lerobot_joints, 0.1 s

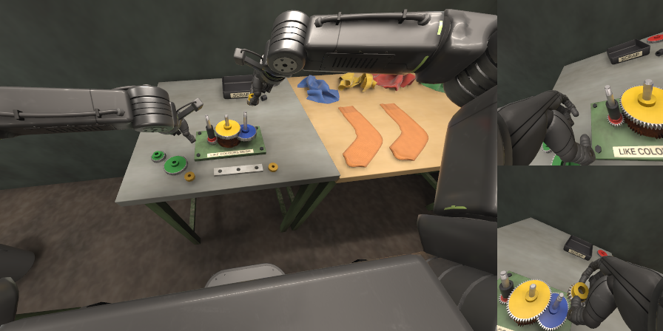R joints 117 38 -106 108 74 -64 91, 561 -78 181, 5 29 -96, 98 -18 0, 12, tips 14 22 91, 16 55 92, 5 38 53, -8 36 47, -19 35 43. L joints 113 42 -113 121 60 -71 117, 524 115 103, 12 -27 -96, -91 -42 1, 21, tips 13 -16 90, 14 -63 91, 6 -37 62, -8 -33 55, -18 -33 49. Torso joints 612. Base. Camera 128 -8 453, 59 -8 -80, -14 -99 0
{"right_j1.pos": 117.0, "right_j2.pos": 38.3, "right_j3.pos": -105.9, "right_j4.pos": 107.6, "right_j5.pos": 74.2, "right_j6.pos": -63.9, "right_j7.pos": 91.4, "right_grip.pos": 15, "right_thumb_x.pos": 14.1, "right_thumb_y.pos": 21.9, "right_thumb_z.pos": 90.7, "right_index_x.pos": 15.9, "right_index_y.pos": 55.3, "right_index_z.pos": 91.9, "right_middle_x.pos": 5.1, "right_middle_y.pos": 37.6, "right_middle_z.pos": 53.0, "right_ring_x.pos": -8.2, "right_ring_y.pos": 35.7, "right_ring_z.pos": 47.0, "right_little_x.pos": -18.5, "right_little_y.pos": 35.2, "right_little_z.pos": 43.0, "left_j1.pos": 113.2, "left_j2.pos": 41.8, "left_j3.pos": -113.1, "left_j4.pos": 120.9, "left_j5.pos": 59.7, "left_j6.pos": -71.2, "left_j7.pos": 117.4, "left_grip.pos": 26, "left_thumb_x.pos": 13.4, "left_thumb_y.pos": -16.2, "left_thumb_z.pos": 90.1, "left_index_x.pos": 13.5, "left_index_y.pos": -62.9, "left_index_z.pos": 91.2, "left_middle_x.pos": 5.6, "left_middle_y.pos": -36.8, "left_middle_z.pos": 62.1, "left_ring_x.pos": -8.3, "left_ring_y.pos": -33.4, "left_ring_z.pos": 54.7, "left_little_x.pos": -18.0, "left_little_y.pos": -33.3, "left_little_z.pos": 48.9, "t1.pos": 611.6, "forward.pos": 0.0, "left.pos": 0.0, "turn_left.pos": 0.0}

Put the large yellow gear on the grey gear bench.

{"right_j1.pos": 120.0, "right_j2.pos": 50.3, "right_j3.pos": -106.3, "right_j4.pos": 117.7, "right_j5.pos": 75.0, "right_j6.pos": -65.3, "right_j7.pos": 88.5, "right_grip.pos": 0, "right_thumb_x.pos": 14.6, "right_thumb_y.pos": 33.9, "right_thumb_z.pos": 84.7, "right_index_x.pos": 17.3, "right_index_y.pos": 41.8, "right_index_z.pos": 84.4, "right_middle_x.pos": 5.2, "right_middle_y.pos": 37.6, "right_middle_z.pos": 53.0, "right_ring_x.pos": -8.2, "right_ring_y.pos": 35.1, "right_ring_z.pos": 47.5, "right_little_x.pos": -18.1, "right_little_y.pos": 34.5, "right_little_z.pos": 42.9, "left_j1.pos": 120.7, "left_j2.pos": 27.2, "left_j3.pos": -115.5, "left_j4.pos": 111.0, "left_j5.pos": 70.1, "left_j6.pos": -73.2, "left_j7.pos": 125.7, "left_grip.pos": 28, "left_thumb_x.pos": 13.1, "left_thumb_y.pos": -14.8, "left_thumb_z.pos": 90.3, "left_index_x.pos": 13.2, "left_index_y.pos": -64.0, "left_index_z.pos": 91.1, "left_middle_x.pos": 5.6, "left_middle_y.pos": -36.9, "left_middle_z.pos": 62.3, "left_ring_x.pos": -8.4, "left_ring_y.pos": -33.5, "left_ring_z.pos": 55.2, "left_little_x.pos": -18.1, "left_little_y.pos": -33.1, "left_little_z.pos": 50.2, "t1.pos": 611.9, "forward.pos": 0.1, "left.pos": 0.0, "turn_left.pos": 0.0}
